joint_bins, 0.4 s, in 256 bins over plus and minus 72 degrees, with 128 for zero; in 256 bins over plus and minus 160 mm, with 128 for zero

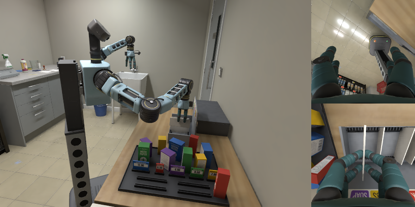R joints 53 56 -43 96 -109 107 154, 489 -329 990, -2 0 -100, 57 82 -1, 0, tips 19 -5 131, 19 9 131, -19 7 131, -19 -7 131. L joints 144 73 -111 105 -67 115 -56, 382 360 1220, 0 0 -100, 0 -100 0, 112, tips 19 66 131, 19 -66 131, -19 -66 131, -19 66 131. Torso joints 735. Base. Camera -73 -1109 1431, 41 85 -34, 90 -42 4

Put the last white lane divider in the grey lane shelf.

124 126 125 125 125 122 127 0 128 128 128 128 128 128 128 128 128 128 128 128 128 128 128 128 128 128 128 255 128 128 128 128 128 128 128 128 128 128 128 128 128 128 128 128
